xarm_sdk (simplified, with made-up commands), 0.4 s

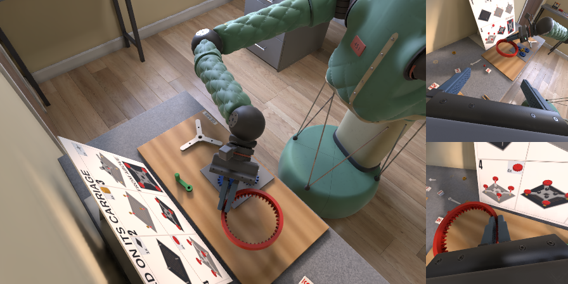R 783 302 90, 52 60 -61, 76 -65 0, 7. L 522 605 251, 62 -53 -57, -65 -76 0, 110. Camera 913 570 757, -21 -55 -81, -93 36 -1
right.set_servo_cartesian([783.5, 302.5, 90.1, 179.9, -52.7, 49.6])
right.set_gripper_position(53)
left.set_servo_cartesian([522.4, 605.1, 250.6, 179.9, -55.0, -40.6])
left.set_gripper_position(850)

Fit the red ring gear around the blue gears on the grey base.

right.set_servo_cartesian([760.1, 207.7, 94.6, 179.7, -52.7, 45.6])
right.set_gripper_position(3)
left.set_servo_cartesian([522.4, 604.7, 251.0, 180.1, -55.0, -40.7])
